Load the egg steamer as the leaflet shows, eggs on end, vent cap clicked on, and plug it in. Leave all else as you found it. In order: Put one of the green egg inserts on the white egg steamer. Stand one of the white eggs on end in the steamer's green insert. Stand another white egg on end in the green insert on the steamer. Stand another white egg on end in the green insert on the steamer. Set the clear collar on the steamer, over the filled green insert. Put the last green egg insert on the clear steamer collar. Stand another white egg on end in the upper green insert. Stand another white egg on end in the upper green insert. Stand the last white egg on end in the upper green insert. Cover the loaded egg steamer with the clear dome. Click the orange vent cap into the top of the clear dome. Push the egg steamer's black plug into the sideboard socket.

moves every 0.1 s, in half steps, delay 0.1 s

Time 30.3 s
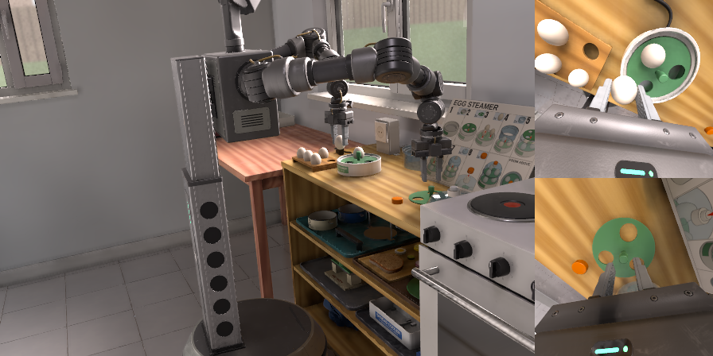C516 R620625636500600500600500502032e583527596 L564612737499600500560501420042e549516790

L523516437499532498500
L517530462500524500500
L508530486500516500500
L501520497499510498500
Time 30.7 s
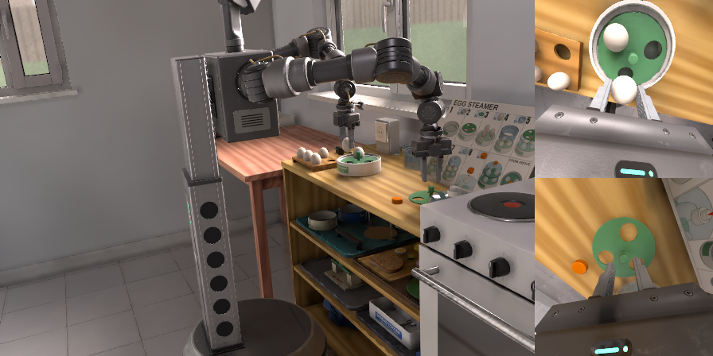C516 R620625636500600500600500502032e583527596 L568614725500600501541501409042e553518777

hold
hold
hold
L500512500e501502497
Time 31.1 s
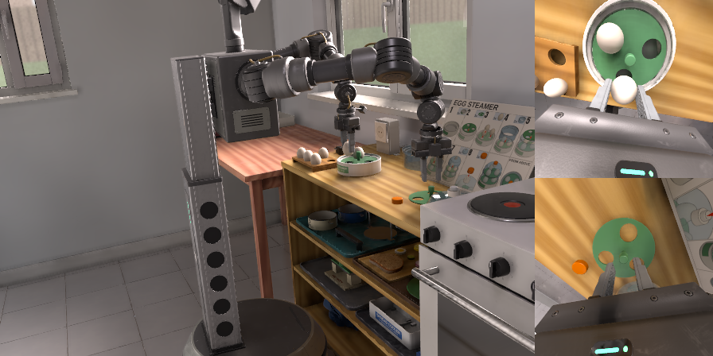C516 R620625636500600500600500502032e583527596 L568617725500600500536500407042e553519777

L498526501
L498536501
L500540500
L500534500
